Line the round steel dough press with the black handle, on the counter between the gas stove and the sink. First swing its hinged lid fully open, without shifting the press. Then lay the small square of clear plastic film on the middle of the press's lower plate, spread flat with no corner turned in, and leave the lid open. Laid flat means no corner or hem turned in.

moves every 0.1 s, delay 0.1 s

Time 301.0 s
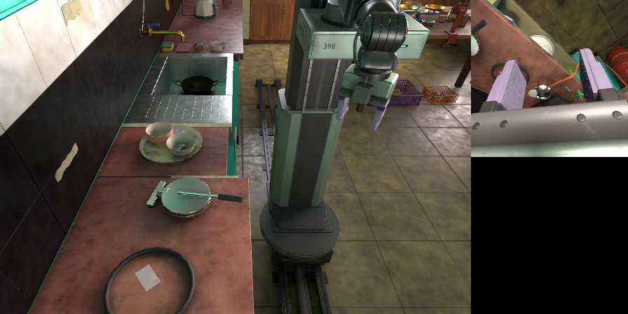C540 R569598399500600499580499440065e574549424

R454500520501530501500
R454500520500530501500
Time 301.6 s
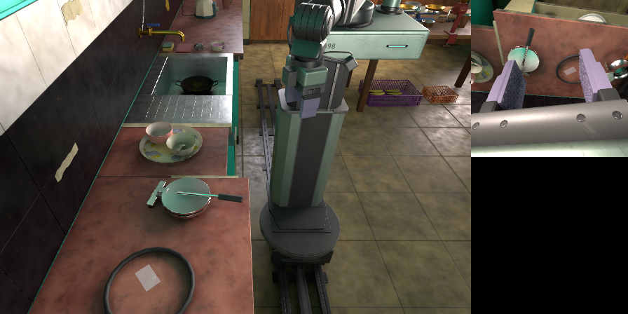C540 R541598411501600499530499405065e550549435

R459500518500526501500
R465500516501522501500
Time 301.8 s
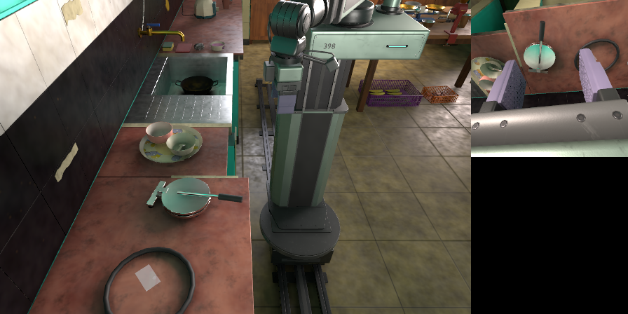C540 R531598416501600500508499400065e542549438

R475500511501516501500
R485500506500510500500
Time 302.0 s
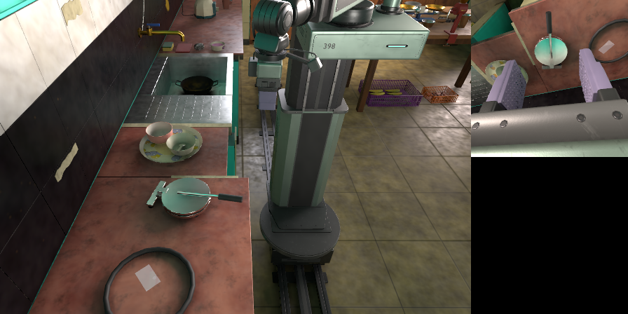C540 R521598421500600500485500401065e536549441

R493500503
hold
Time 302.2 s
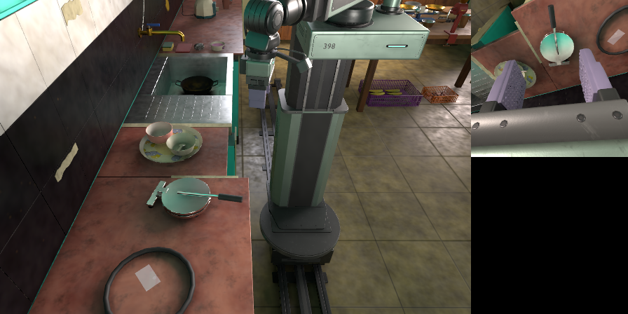C540 R517598422500600499477500403065e533549442

hold
hold
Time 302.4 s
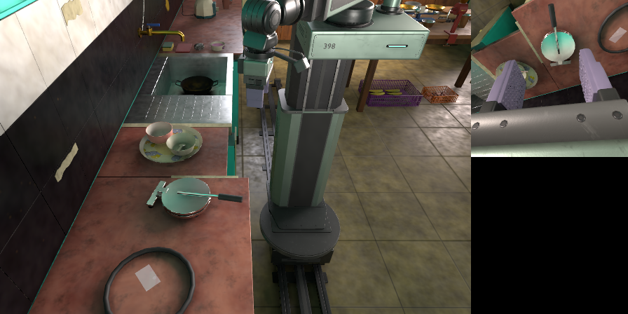C540 R517598422500600499476500403065e533549442

R500501499
R500504500
R500508500e501508500
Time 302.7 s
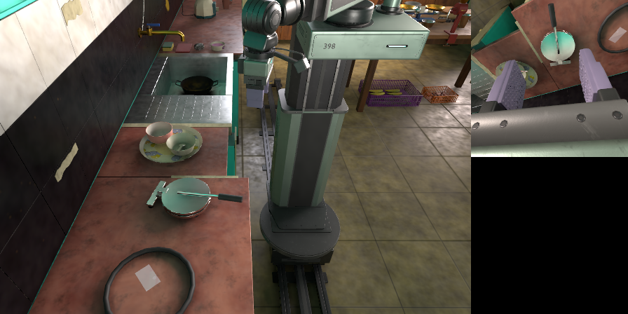C540 R517598422500600500476500403065e533549442

R500512500e500512500
R500516500e500516499
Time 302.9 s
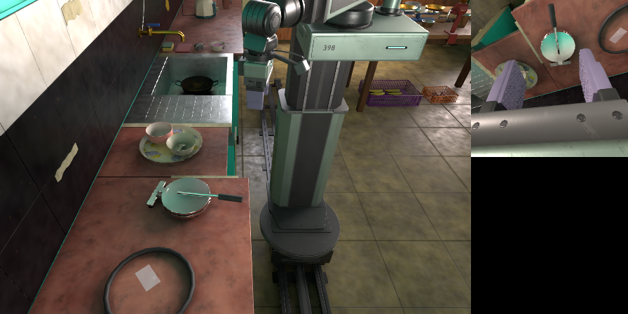C540 R517599422500600500476500403065e533551442

R500520500e500519500
R500524500e500521500
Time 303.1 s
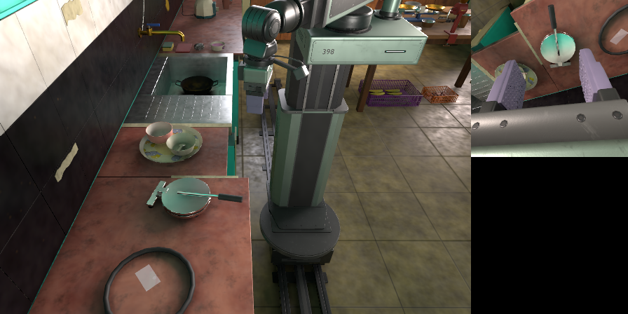C540 R517602422500600500476500403065e533554442

R500527500e500522499
R500528500e500521499
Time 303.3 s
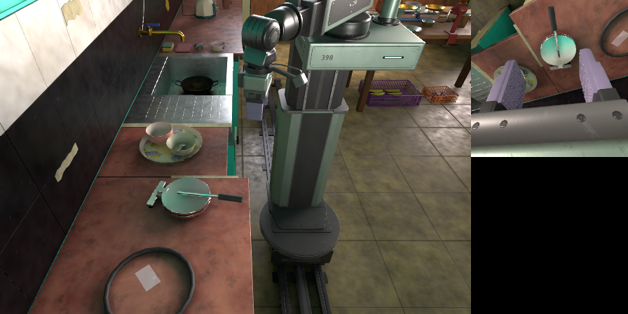C540 R517608422500600500476500403065e533559442

R500528500e500521499
R500528500e500521500
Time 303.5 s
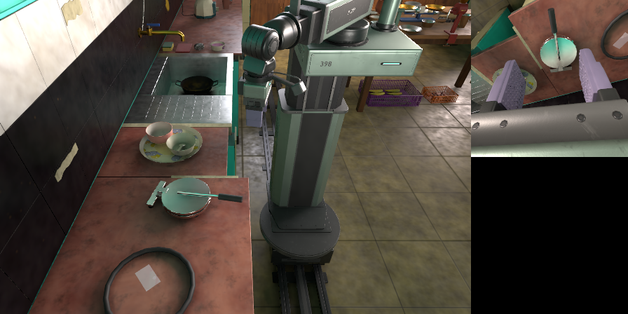C540 R517612422500600500476500403065e533564442

R500528500e500521500
R500528500e500521500
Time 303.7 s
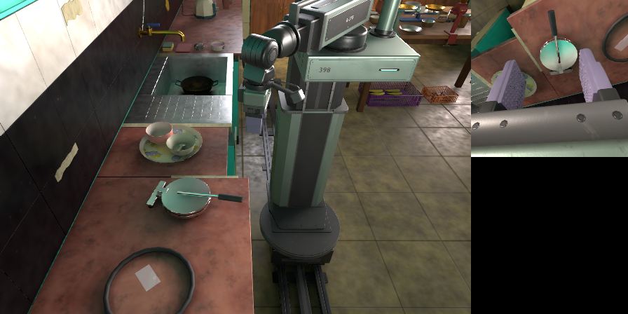C540 R517617422500600500476500403065e533569442

R500528500e500521500
R500528500e500521500
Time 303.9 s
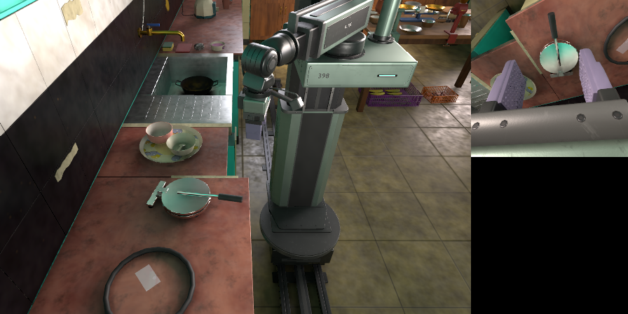C540 R517623422500600500476500403065e533574442

R500528500e500521499
R500528500e500521499
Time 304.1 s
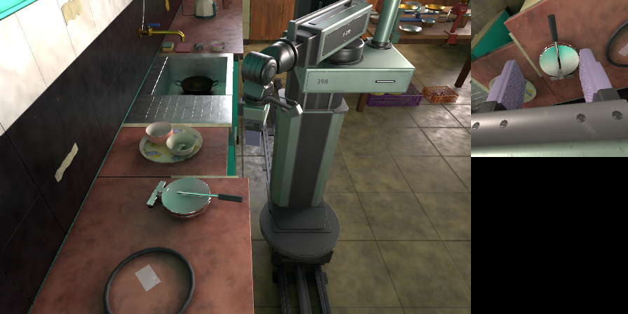C540 R517628422500600500476500403065e533579442

R500528500e500521500
R500528500e500521500
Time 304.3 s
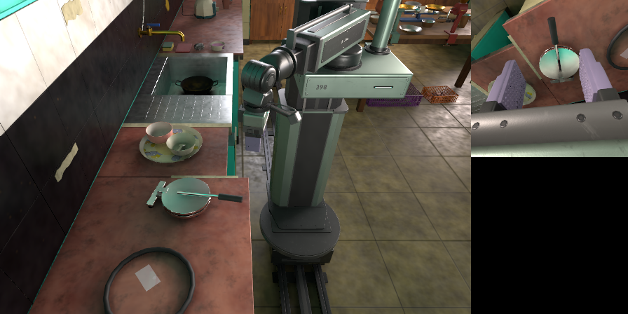C540 R517633422500600500476500403065e533584442

R500528500e500521500
R500528500e500521499
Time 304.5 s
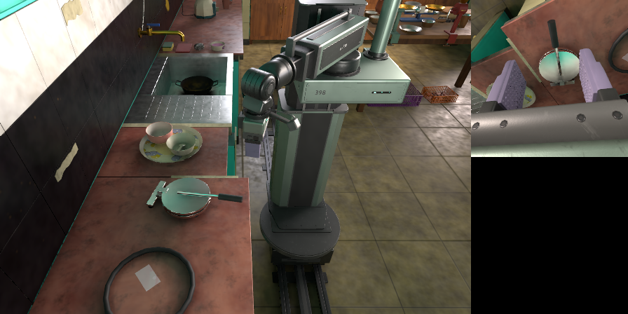C540 R517638422500600500476500403065e533589442

R500529500e500521499
R500528500e500521500
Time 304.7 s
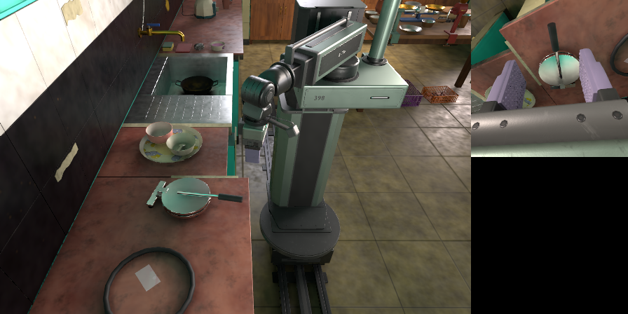C540 R517642422500600500476500403065e533594442

R500528500e500521500
R500528500e500521500
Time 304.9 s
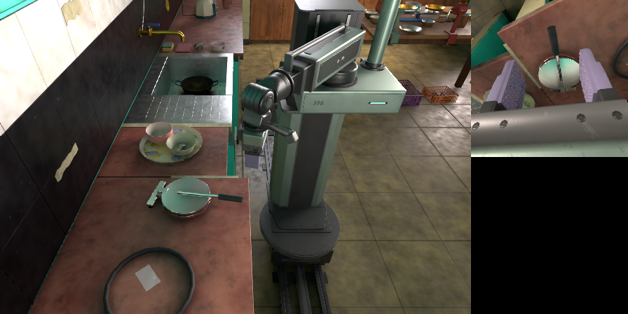C540 R517647422500600500476500403065e533599442

R500527500e500521500
R500527500e500521500
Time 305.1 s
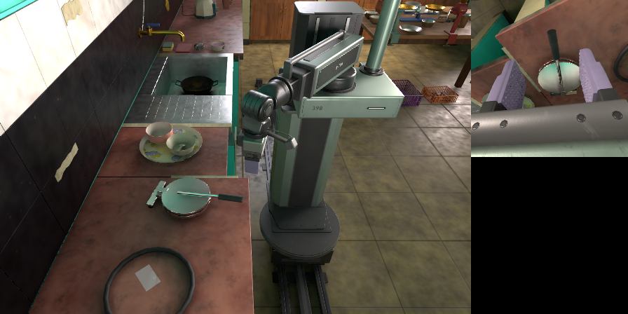C540 R517652422500600500476500403065e533604442

R500528500e500521500
R500527500e500521500
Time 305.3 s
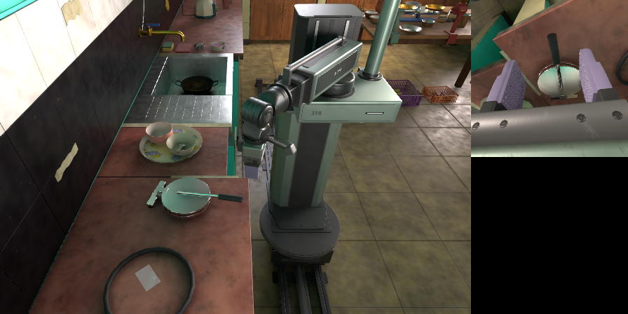C540 R517658422500600500476500403065e533609442

R500525500e500521500
R500522500e500521500
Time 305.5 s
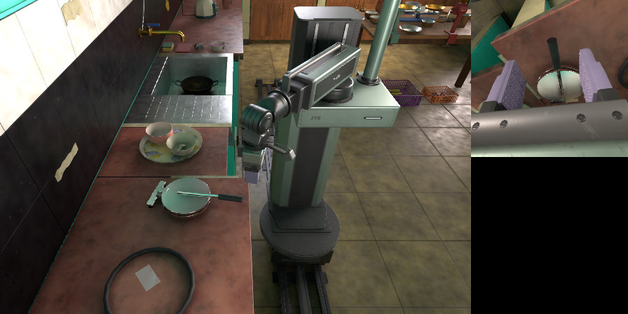C540 R517663422500600500476500403065e533614442

R500516500e500516500
R500509500e500509500
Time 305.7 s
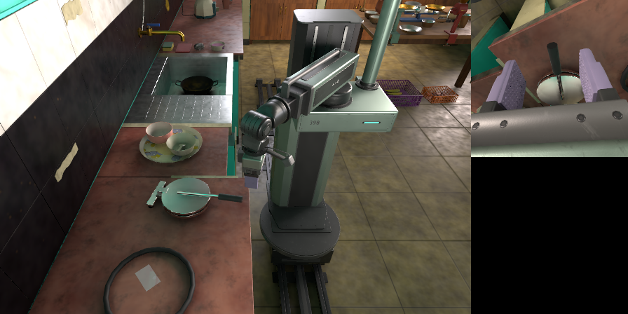C540 R517668422500600500476500403065e533619442

R500504500e500504500
hold
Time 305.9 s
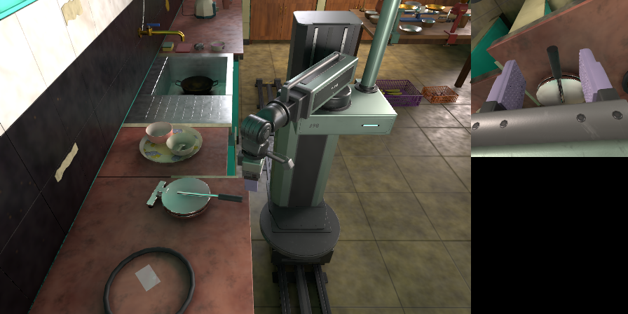C540 R517670422500600500476500403065e533621442

hold
hold
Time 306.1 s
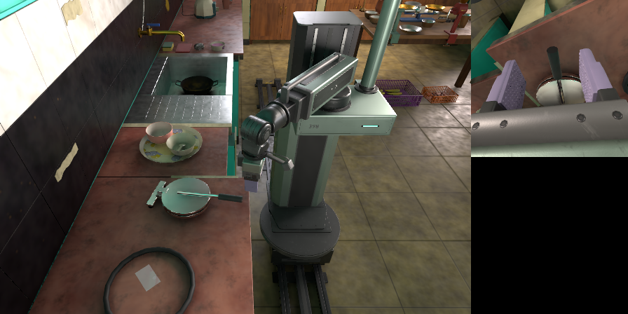C540 R517670422500600500476500403065e533622442

R500502500
R500508500e500508500
R500515500e500515500
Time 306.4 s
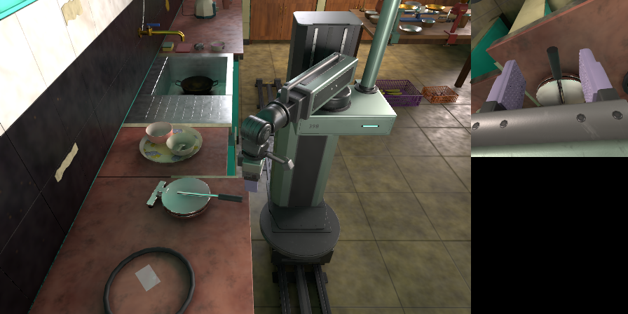C540 R517671422500600500476500403065e533622442

R500521500e500519500
R500527500e500522500
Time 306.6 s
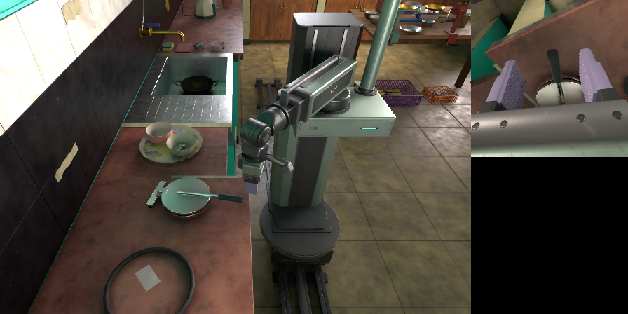C540 R517674422500600500476500403065e533625442

R500528500e500522500
R500528500e500521500
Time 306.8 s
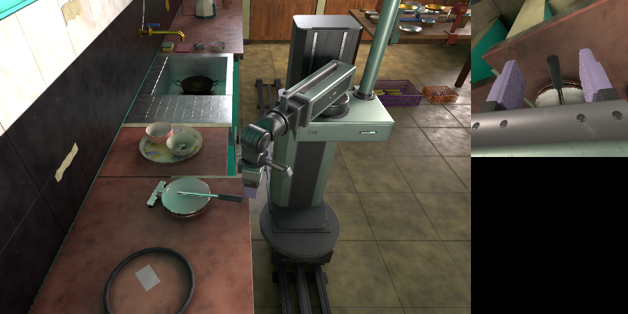C540 R517679422500600500476500403065e533630442

R500528500e500521500
R500528500e500521500
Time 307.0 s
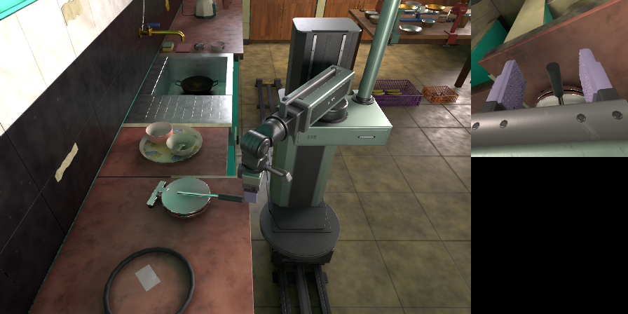C540 R517684422500600500476500403065e533635442

R500528500e500521500
R500528500e500521500
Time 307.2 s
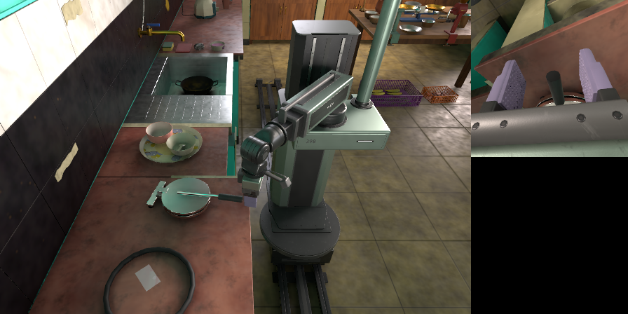C540 R517689422500600500476500403065e533640442

R500527500e500521500
R500523500e500521500
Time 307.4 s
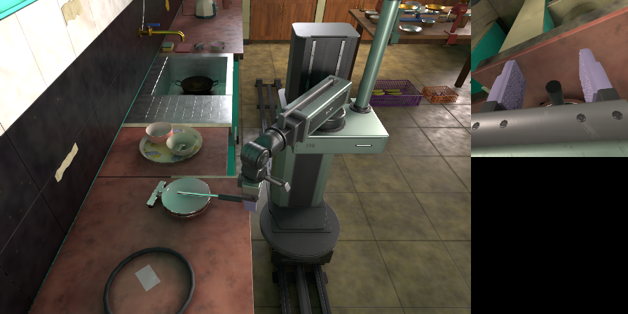C540 R517694422500600500476500403065e533645442

R500515500e500515500
hold
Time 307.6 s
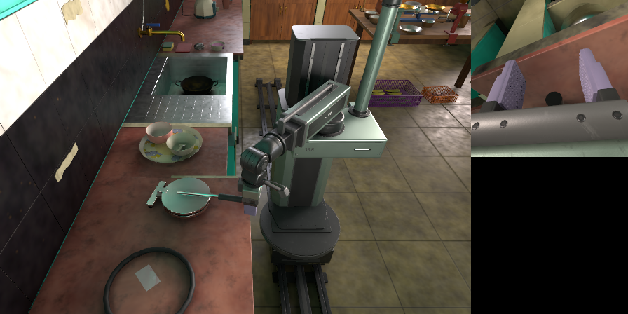C540 R517699422500600500476500403065e533650442

hold
R489500503500501500471
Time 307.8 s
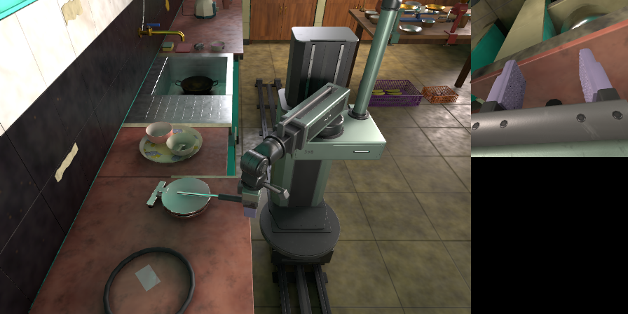C540 R517700422500600500476500403065e533651442

R478500506
R470500507500500500500
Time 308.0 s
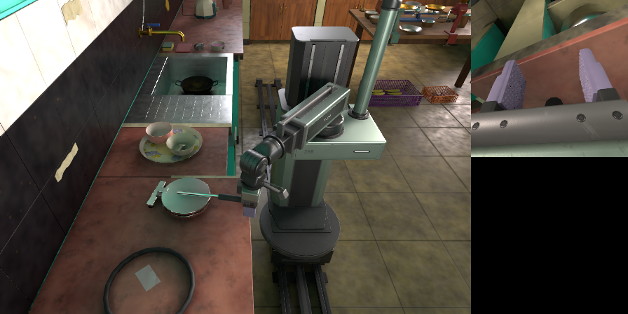C540 R515700423500600500476500403065e531651442

R468500508
R474500507
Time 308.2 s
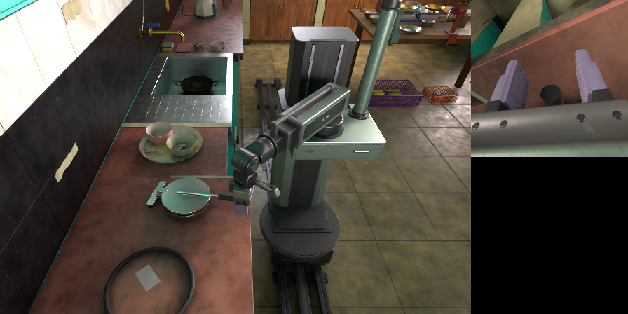C540 R509700425500600499476500403051e526651443

R484500504500500501483
R493500502
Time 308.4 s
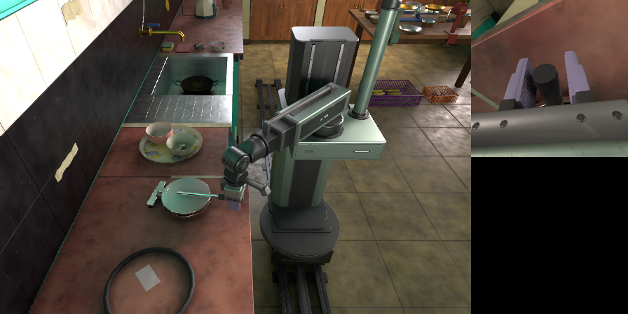C540 R502700426501600499476500403036e520651444

hold
hold
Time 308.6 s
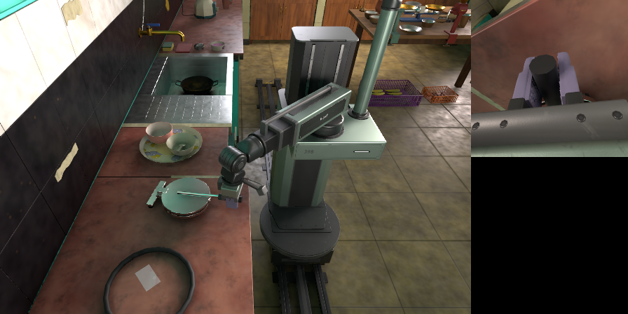C540 R501700426500600499476499403022e519651444

R499500500500500500497
R499500499495500500500
R499499498489501499500
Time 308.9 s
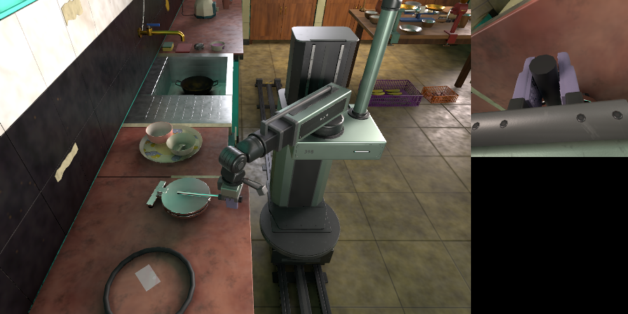C540 R501700426500600499476499403022e519651444

R499498498488501498500
R499497498487501498500
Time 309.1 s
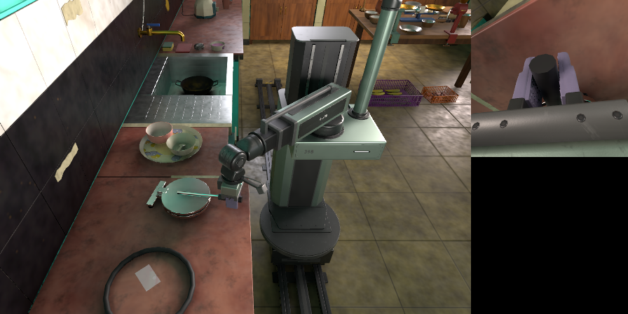C540 R501700426501600491475492403022e519651447

R499494497483501498500
R499490497478501498500
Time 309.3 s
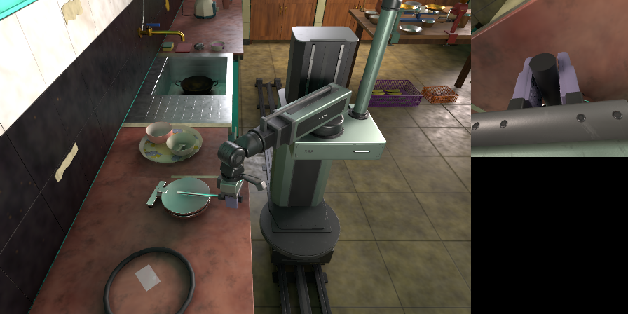C540 R501699425502598482475483405022e519651450

R499485498475502497500
R498481498475503496500
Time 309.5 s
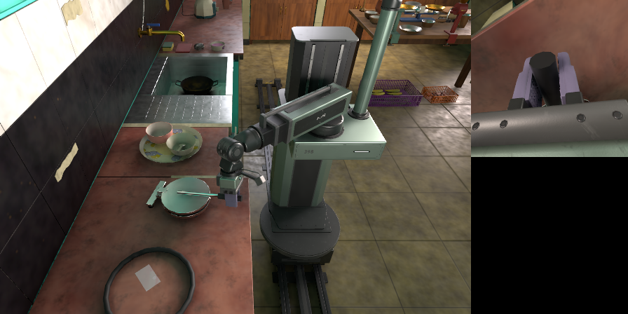C540 R501698425504596471474473407022e519651456

R497478499475504496500
R495475500476505495500
